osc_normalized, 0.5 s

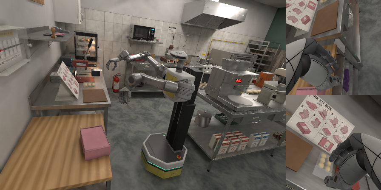R 656 -431 326, 24 0 -97, 97 1 24, 36, tips 14 25 134, 25 76 135, 6 77 135, -11 77 131. L 624 218 243, -8 12 -99, -53 84 14, 14, tips 16 -35 134, 25 -65 135, 7 -66 136, -11 -66 132. Base. Camera 904 1242 785, -34 -85 -40, -94 32 13

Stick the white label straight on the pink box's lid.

[0.000, 0.000, 0.000, 0.000, 0.000, 0.000, 0.32, 0.000, 0.000, 0.000, 0.000, 0.000, 0.000, 0.000, 0.000, 0.000, 0.000, 0.000, 0.000, 0.000, 0.000, 0.000, 0.000, 0.000, 0.000, 0.73, 0.000, 0.000, 0.000, 0.000, 0.000, 0.000, 0.000, 0.000, 0.000, 0.000, 0.000, 0.000, -0.122, -0.312, 0.000]
